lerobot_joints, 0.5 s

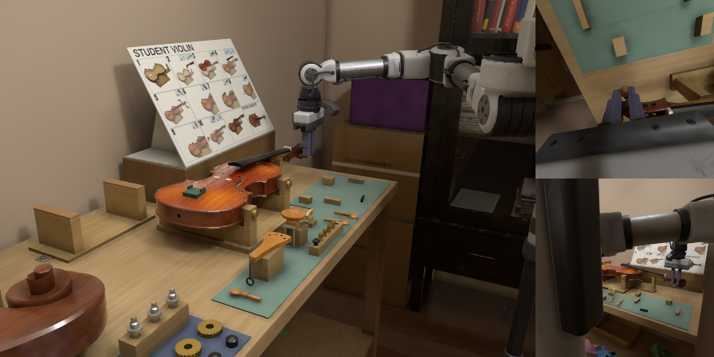R joints 72 99 -95 95 -81 85 29, 728 -228 77, 0 0 -100, 13 99 0, 13. Torso joints 628. Base. Camera 342 1081 464, 34 -88 -33, -93 -36 0
{"j1.pos": 72.3, "j2.pos": 99.1, "j3.pos": -94.7, "j4.pos": 94.9, "j5.pos": -81.4, "j6.pos": 84.7, "j7.pos": 29.1, "grip.pos": 12, "t1.pos": 628.5, "forward.pos": 0.0, "left.pos": 0.0, "turn_left.pos": 0.0}

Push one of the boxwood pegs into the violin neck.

{"j1.pos": 73.6, "j2.pos": 100.4, "j3.pos": -93.7, "j4.pos": 99.6, "j5.pos": -80.7, "j6.pos": 84.9, "j7.pos": 32.6, "grip.pos": 26, "t1.pos": 628.3, "forward.pos": 0.0, "left.pos": 0.2, "turn_left.pos": 0.0}
